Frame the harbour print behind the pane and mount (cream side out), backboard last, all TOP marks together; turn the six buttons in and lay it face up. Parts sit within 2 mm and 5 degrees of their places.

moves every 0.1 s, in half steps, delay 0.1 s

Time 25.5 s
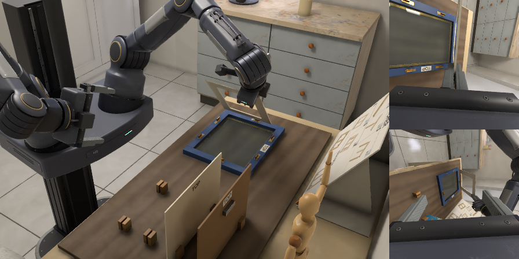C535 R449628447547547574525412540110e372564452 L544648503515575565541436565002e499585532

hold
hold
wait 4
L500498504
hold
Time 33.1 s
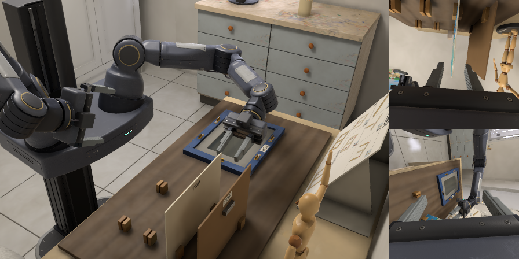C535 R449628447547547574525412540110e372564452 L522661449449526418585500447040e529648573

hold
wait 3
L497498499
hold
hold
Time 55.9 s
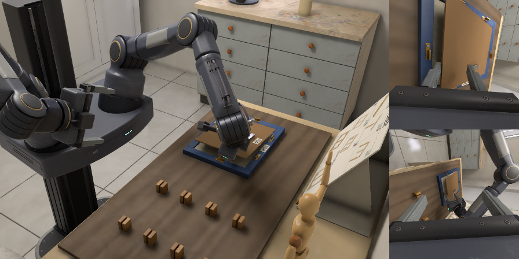C535 R449628447547547574525412540110e372564452 L531684490511574567541436565050e502602516

L489504487
L487492483
L487480483498500501468
L486458484496502501500
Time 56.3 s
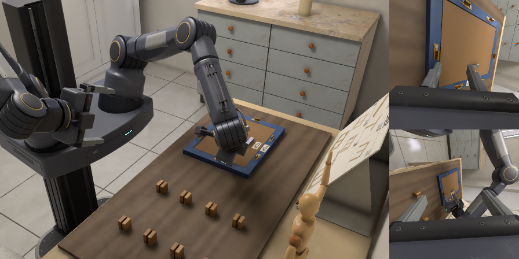C535 R449628447547547574525412540110e372564452 L529684487511574567541436565050e501604514

L486444484491502503500
L484470491472504506500
L485506501455506510500
L485528506443506513500
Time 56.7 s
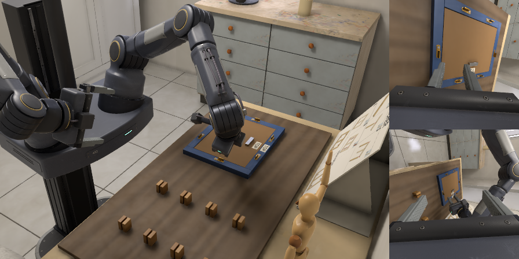C535 R449628447547547574525412540110e372564452 L526678484510583555544446572029e500597518

L482528504439506514500e531454608
L482524502441506513500
L486518503448506511500
L488512502460504508500
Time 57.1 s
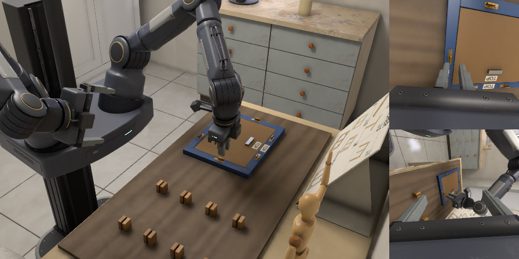C535 R449628447547547574525412540110e372564452 L523684484503599516551485584018e505587539

L490508502474504505500
hold
L498500501496500501500
hold
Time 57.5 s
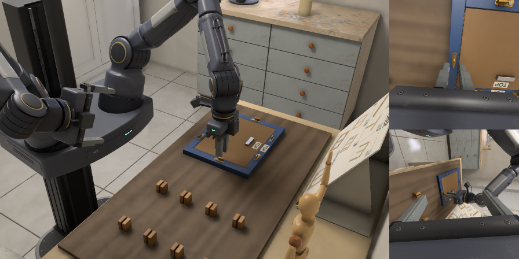C535 R449628447547547574525412540110e372564452 L521685484500600500554500584018e507584549

hold
L501512502
L501524502
L499530503
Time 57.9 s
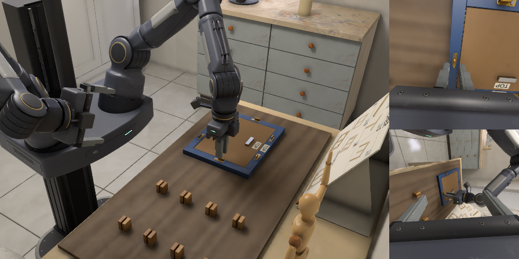C535 R449628447547547574525412540110e372564452 L521687484500600500553500585018e507585549

L499526503500500500482
L499514503
hold
hold
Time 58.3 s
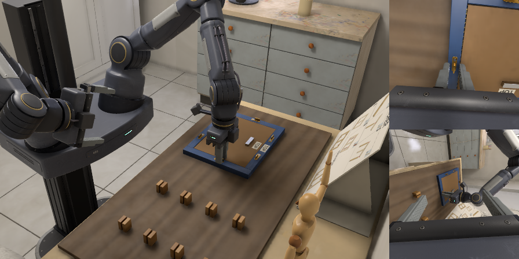C535 R449628447547547574525412540110e372564452 L521691484500600500553500585018e509587547

hold
hold
L499498503500496500500
L502498506500472500500
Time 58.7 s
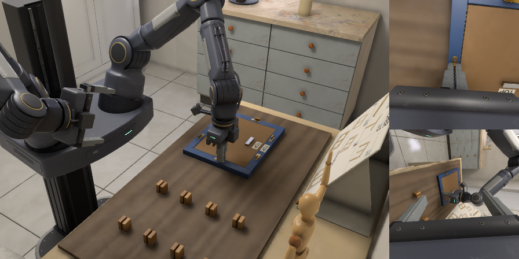C535 R449628447547547574525412540110e372564452 L521691484500600500553500585002e509587547

L503498509500444500500
L502498512500420500500
L501498515500406500500e485484495
L497498516500398500500e483482494
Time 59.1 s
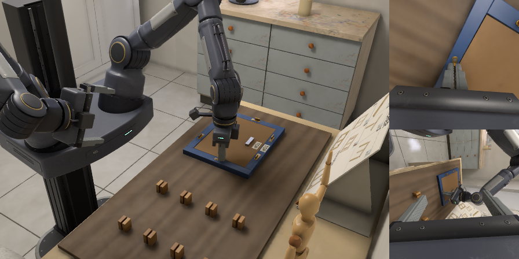C535 R449628447547547574525412540110e372564452 L522691486500600500511500599002e506585546

L495498517500398500500e479482491
L493498515500398500500e476482487
L492498514502402499500e475482486
L491498510502416499500e477486485
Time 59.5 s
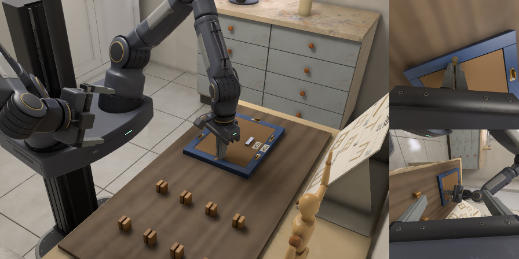C535 R449628447547547574525412540110e372564452 L521691489500600500440500580002e502581545

L492498507502438499516
L495498504502466499500
hold
L499498503499498498500
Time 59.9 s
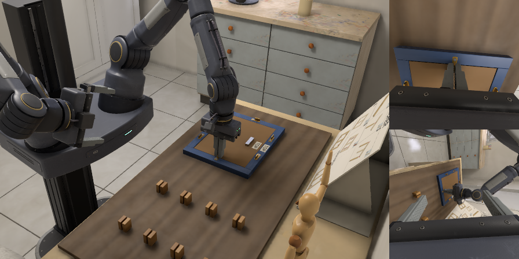C535 R449628447547547574525412540110e372564452 L520691490499600500415499552009e498579543

L499500503
hold
L501496502
L504478500
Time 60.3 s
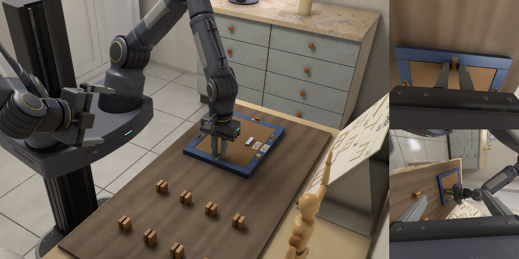C535 R449628447547547574525412540110e372564452 L520691490500600500414500552018e498578543

L513460501
L549466499
L586484496500502500500
L606498493
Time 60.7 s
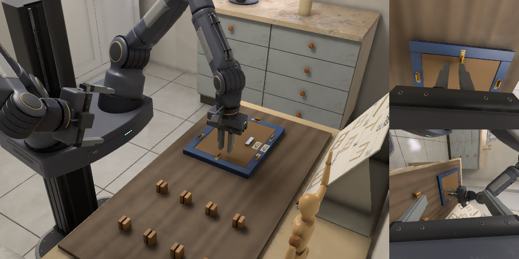C535 R449628447547547574525412540110e372564452 L527685490500600500414500552018e498577545

L604500493500502500500
L582498497
L555498499
L526498501
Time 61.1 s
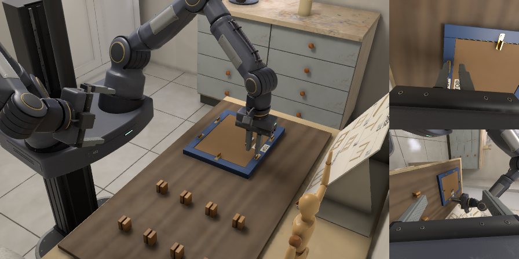C535 R449628447547547574525412540110e372564452 L547685488500600500415500553018e506586542

hold
L500498500
hold
L498500501
L499510503
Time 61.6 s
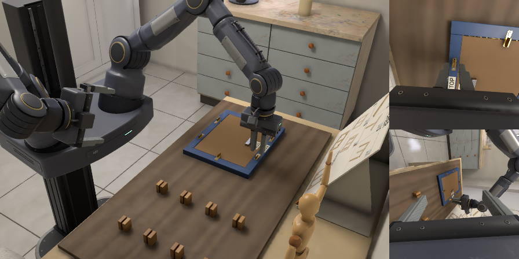C535 R449628447547547574525412540110e372564452 L549685488500600500415500553018e507587542

L499520503
L499526503e513518495
L498524501502502499482e513518495
L498514501e509512495
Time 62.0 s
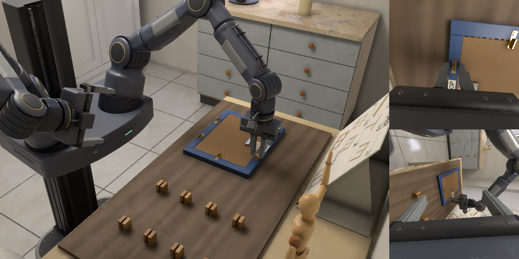C535 R449628447547547574525412540110e372564452 L549690488500600500415500553018e508589541

L501502502500500500500e503504497
hold
hold
hold
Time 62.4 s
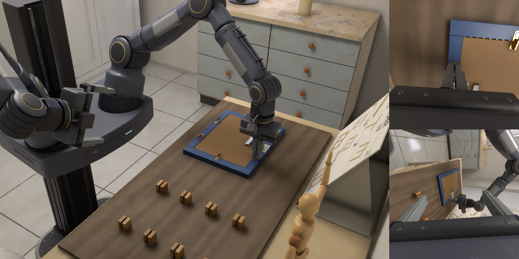C535 R449628447547547574525412540110e372564452 L549691488500600501415500553002e509590541

L498498501500504500500
L497498503500528500500
L494498507500556500500
L493498509498580501500
